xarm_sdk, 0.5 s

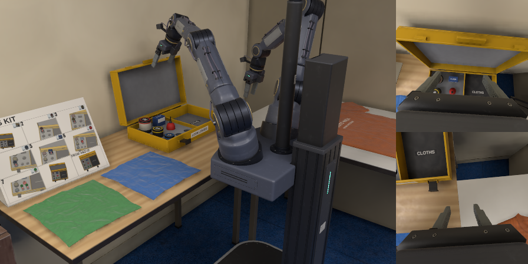R 364 -375 182, 23 0 -97, 2 -100 0, 55. L 675 -90 338, 50 1 -87, 2 -100 0, 101. Base. Camera -681 1276 778, 59 -71 -38, -77 -64 0
right.set_servo_cartesian([364.5, -374.9, 182.1, -180.0, -13.2, 0.9])
right.set_gripper_position(424)
left.set_servo_cartesian([675.2, -89.5, 338.1, -179.9, -29.9, 1.0])
left.set_gripper_position(781)
base.move(0.0, 0.0, 0.0)

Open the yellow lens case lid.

right.set_servo_cartesian([364.6, -374.8, 182.6, -180.0, -13.2, 0.9])
left.set_servo_cartesian([681.1, -92.0, 351.0, -180.1, -32.0, 1.1])
